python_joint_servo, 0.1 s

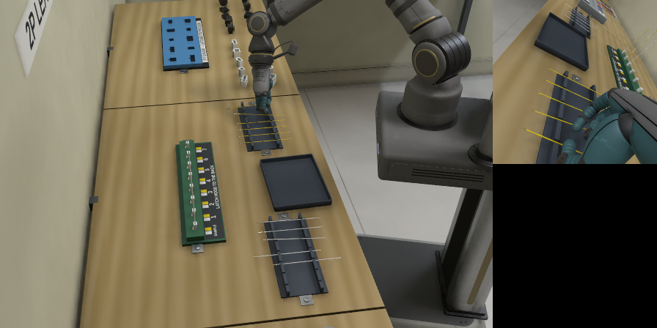R joints 44 47 41 93 6 59 -95, 463 -2 834, -14 -3 -99, 11 99 -5, 6, tips 14 26 90, 15 53 92, 6 36 62. Torso joints 502. Base. Camera 323 1222 1647, 12 -77 -63, -99 -16 0
arm.servo_j([0.771, 0.818, 0.716, 1.626, 0.098, 1.023, -1.660])
arm.gripper.move(0.006)
arm.move_thumb(0.014, 0.026, 0.090)
arm.move_index(0.015, 0.053, 0.092)
arm.move_middle(0.006, 0.036, 0.062)
torso.move(0.502)
base.move(0.000, 0.000, 0.000)

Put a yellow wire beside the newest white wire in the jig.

arm.servo_j([0.750, 0.831, 0.733, 1.604, 0.075, 1.072, -1.704])
arm.gripper.move(0.005)
arm.move_middle(0.005, 0.037, 0.062)
